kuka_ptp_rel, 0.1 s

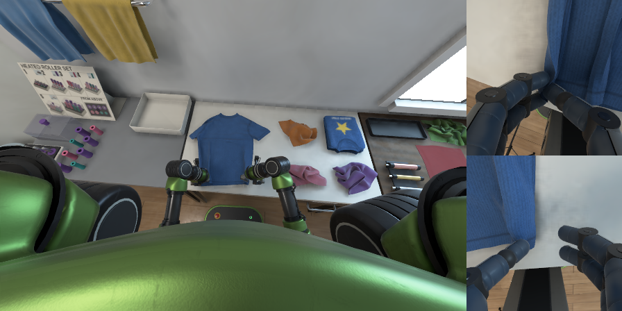R joints -17 -23 128 37 -90 114, 301 -82 827, 0 0 -100, -3 -100 0, 29, tips 0 -24 146, 12 22 147, -12 23 147. L joints -2 -30 130 29 -92 105, 283 186 810, 0 17 -98, 18 -97 -17, 0, tips 0 7 146, 12 -4 148, -12 -3 147. Torso joints 617. Base. Head 3 66. Camera 90 3 1600, 41 2 -91, 5 -100 0

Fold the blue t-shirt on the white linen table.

R: PTP_REL {A1 -0.33, A2 0.15, A3 -0.56, A4 -0.08, A5 0.52, A6 0.01}
R: GRIP(28.6)
